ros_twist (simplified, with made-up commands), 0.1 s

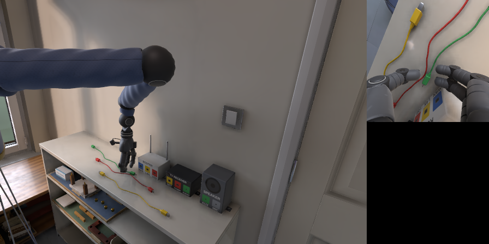R 618 -234 30, -8 -7 -99, 77 62 -10, 30, tips 0 -27 159, 15 25 160, -15 26 161. Camera 111 -1080 652, 69 64 -34, 69 -72 6

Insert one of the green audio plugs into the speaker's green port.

twist: {linear: {x: 0.031, y: -0.013, z: 0.004}, angular: {x: 0.07, y: -0.10, z: 0.45}}
gripper: {position: 0.030}
thumb: {thumb_x: 0.000, thumb_y: 0.000, thumb_z: 0.000}
index: {index_x: 0.000, index_y: 0.000, index_z: 0.000}
middle: {middle_x: 0.000, middle_y: 0.000, middle_z: 0.000}
